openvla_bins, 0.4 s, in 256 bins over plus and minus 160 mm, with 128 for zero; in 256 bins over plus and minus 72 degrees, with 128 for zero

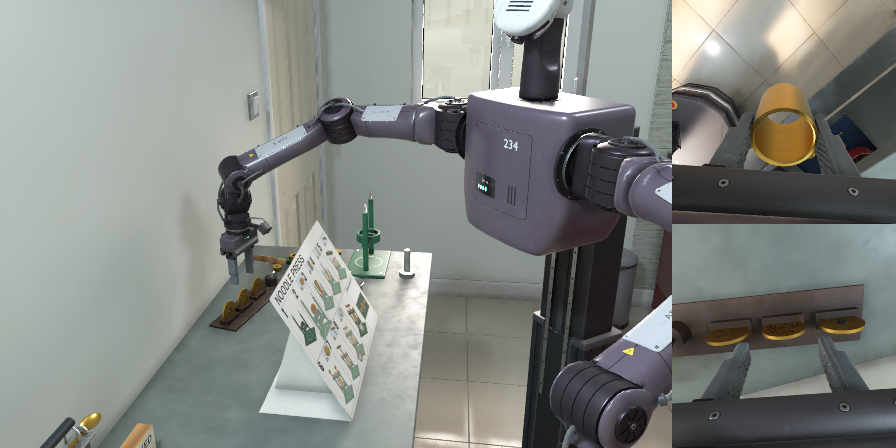R -246 132 1648, 3 94 35, -41 33 -85, 63. L 280 452 736, 3 93 36, -86 21 -47, 54. Base. Camera 809, -3 -93 -36

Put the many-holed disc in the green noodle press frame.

128 132 130 128 127 128 146 128 128 128 128 128 128 101 128 128 128
